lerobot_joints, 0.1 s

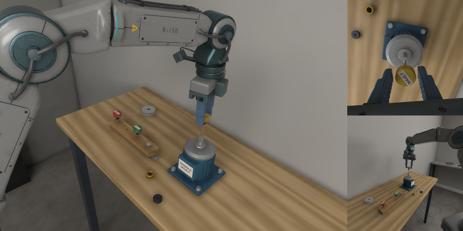R joints 60 25 -9 74 4 81 61, 287 -498 1074, 1 -2 -100, 77 -63 2, 38. Torso joints 429. Base. Camera -243 -315 1437, 82 -16 -55, -15 -99 5
{"j1.pos": 59.8, "j2.pos": 24.6, "j3.pos": -8.5, "j4.pos": 73.8, "j5.pos": 3.6, "j6.pos": 80.7, "j7.pos": 61.3, "grip.pos": 34, "t1.pos": 428.7, "forward.pos": 0.0, "left.pos": 0.0, "turn_left.pos": 0.0}

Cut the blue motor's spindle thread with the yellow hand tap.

{"j1.pos": 55.7, "j2.pos": 25.0, "j3.pos": -14.6, "j4.pos": 73.8, "j5.pos": 6.1, "j6.pos": 80.9, "j7.pos": 89.1, "grip.pos": 34, "t1.pos": 428.8, "forward.pos": -0.1, "left.pos": 0.0, "turn_left.pos": 0.0}
